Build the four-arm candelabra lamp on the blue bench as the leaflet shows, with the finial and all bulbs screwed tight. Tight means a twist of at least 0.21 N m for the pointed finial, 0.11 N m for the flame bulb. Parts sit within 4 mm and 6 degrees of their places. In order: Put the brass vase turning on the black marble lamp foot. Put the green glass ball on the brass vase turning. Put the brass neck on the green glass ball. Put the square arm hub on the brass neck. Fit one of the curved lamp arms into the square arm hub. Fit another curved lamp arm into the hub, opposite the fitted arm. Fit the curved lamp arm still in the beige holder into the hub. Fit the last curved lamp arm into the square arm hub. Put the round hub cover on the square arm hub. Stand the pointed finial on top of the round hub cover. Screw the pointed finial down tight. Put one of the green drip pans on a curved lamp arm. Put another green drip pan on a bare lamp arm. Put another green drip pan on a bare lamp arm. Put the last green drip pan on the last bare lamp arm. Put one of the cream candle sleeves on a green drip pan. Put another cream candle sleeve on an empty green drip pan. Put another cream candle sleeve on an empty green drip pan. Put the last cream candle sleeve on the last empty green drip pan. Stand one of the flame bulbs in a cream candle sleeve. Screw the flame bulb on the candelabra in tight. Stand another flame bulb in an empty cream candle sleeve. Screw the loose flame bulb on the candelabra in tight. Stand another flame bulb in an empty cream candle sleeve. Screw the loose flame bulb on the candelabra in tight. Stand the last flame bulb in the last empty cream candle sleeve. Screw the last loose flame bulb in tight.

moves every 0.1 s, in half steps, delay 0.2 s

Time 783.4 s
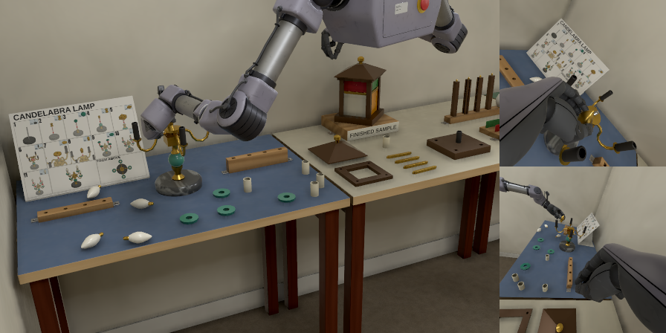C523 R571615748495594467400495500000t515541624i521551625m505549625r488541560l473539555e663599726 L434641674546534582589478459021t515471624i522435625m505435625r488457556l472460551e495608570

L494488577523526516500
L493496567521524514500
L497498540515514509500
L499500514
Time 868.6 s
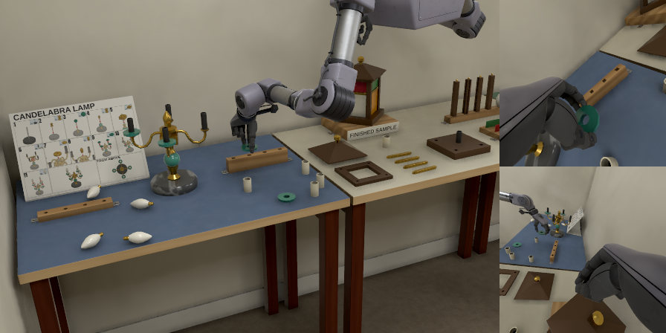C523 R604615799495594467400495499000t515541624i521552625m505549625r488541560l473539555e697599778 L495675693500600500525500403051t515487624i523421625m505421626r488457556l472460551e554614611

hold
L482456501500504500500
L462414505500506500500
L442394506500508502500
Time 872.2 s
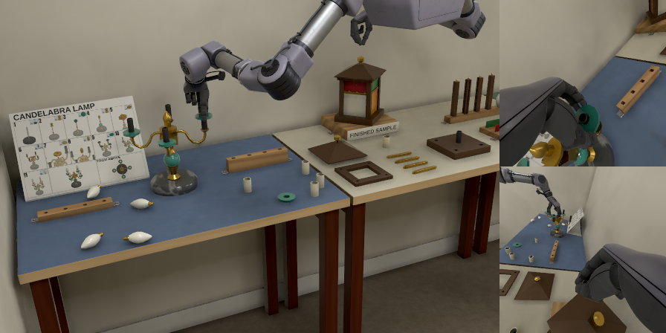C523 R604615799495594467400495499000t515541624i521552625m505549625r488541560l473539555e697599778 L460652697500600501511501401051t516487624i523421625m505421626r488457556l472460551e522602620

L498512500
hold
L500500500t499489499
hold
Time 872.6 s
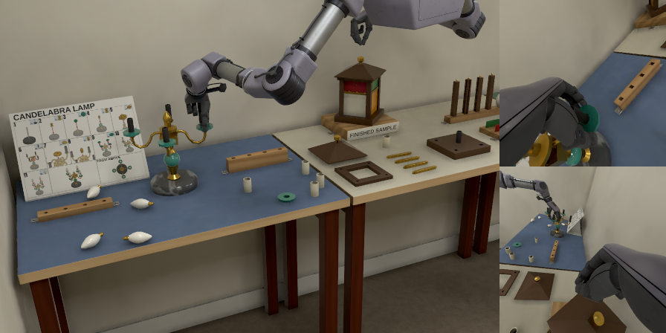C523 R604615799495594467400495499000t515541624i521552625m505549625r488541560l473539555e697599778 L460656697499600501511501401051t516487624i523421625m505421626r488457556l472460551e523604622

hold
hold
Lt500495500i500503500m500503500
Lt501500500i500500501m500501500
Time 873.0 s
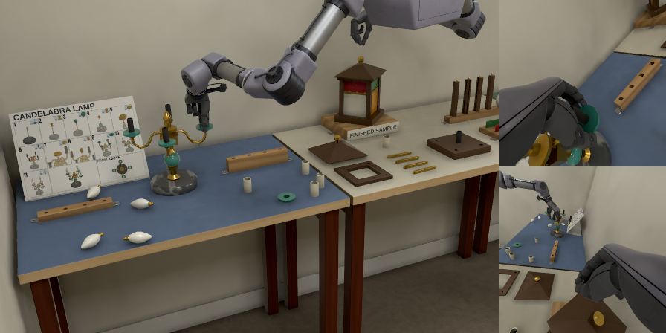C523 R604615799495594467400495499000t515541624i521552625m505549625r488541560l473539555e697599778 L460656697499600501511501401052t515488624i523421626m505421626r488457556l472460551e523604622

Li500499500m500499500
Lt500501500
Li500499500m500499500
L502494500t500501500i500498500m500499500
L508462495502502500500t500505500i500495500m500495500
L519432486500504500500t500506500i501494500m500493500r500502505l500501504
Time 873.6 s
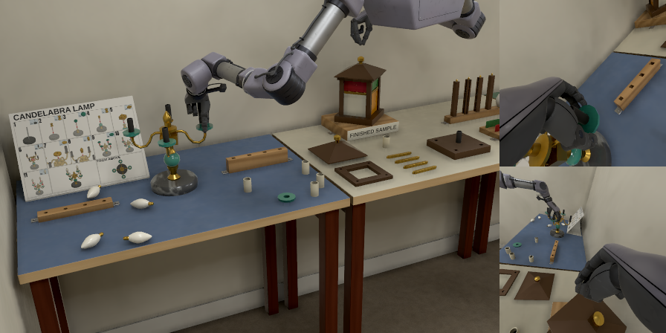C523 R604615799495594467400495499000t515541624i521552625m505549625r488541560l473539555e697599778 L460656697499600501511501401055t515489624i524419626m505420626r488457556l472460551e523604622

L546446468500506500500t500504500r500501505l501503505
L575484456500508500500r500501505l501502506
L590516449500510498500r500501505l500501505
L588530449500510498500r500501505
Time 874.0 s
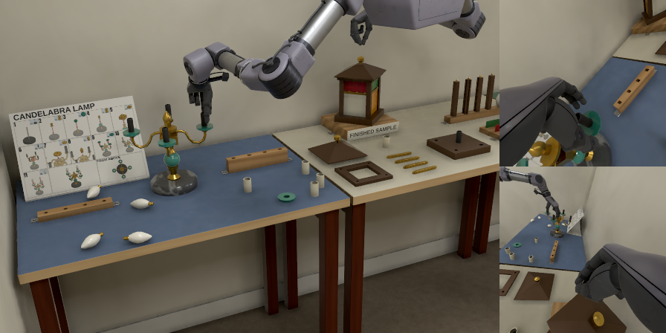C523 R604615799495594467400495499000t515541624i521552625m505549625r488541560l473539555e697599778 L466646693498600501508501400066t515494625i524413626m505413626r488459560l473462555e521590605

L586540449502510498500l500500502
L585546451502508498500l500500501
L583548454500508498500
L581550454500510498500
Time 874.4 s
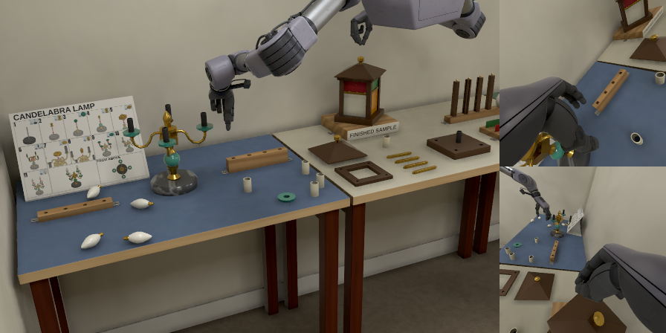C523 R604615799495594467400495499000t515541624i521552625m505549625r488541560l473539555e697599778 L485653682499600501501501400066t515494624i524413626m505412626r489460565l473462559e521571592

L581554454500510498500
L575556454500510500500
L575560456500508500500
L573562458498508500500
